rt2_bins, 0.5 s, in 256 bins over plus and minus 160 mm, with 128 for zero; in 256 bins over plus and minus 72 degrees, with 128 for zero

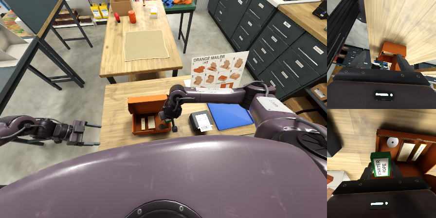R 381 -72 127, 27 4 -96, -17 99 -1, 48. L 311 321 172, -3 -67 -74, 99 9 -12, 90. Base. Head -9 63. Camera 118 -7 763, 45 -7 -89, -15 -99 0

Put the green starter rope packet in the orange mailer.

0 154 155 69 130 120 109 177 128 128 128 128 128 128 46 128 128 128 128 128
